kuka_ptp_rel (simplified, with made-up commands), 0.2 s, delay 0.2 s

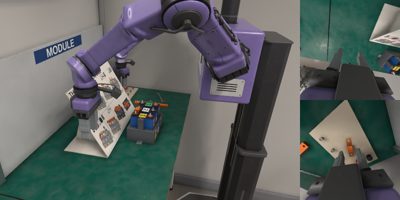R joints 105 41 29 71 -40 -57 -35, 561 -396 855, 0 0 -100, 88 -48 0, 38. L joints 149 43 11 110 -39 -64 43, 466 337 1013, 0 0 -100, -3 -100 0, 46. Torso joints 820. Base. Camera 195 943 1435, 12 -89 -44, -99 -15 3

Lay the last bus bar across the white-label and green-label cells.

R: PTP_REL {A1 -1.59, A2 -0.52, A3 0.18, A4 -1.06, A5 0.10, A6 1.00, A7 -0.67}
L: PTP_REL {A1 0.06, A2 0.03, A3 -0.04, A4 0.06, A5 -0.03, A6 0.01, A7 0.01}
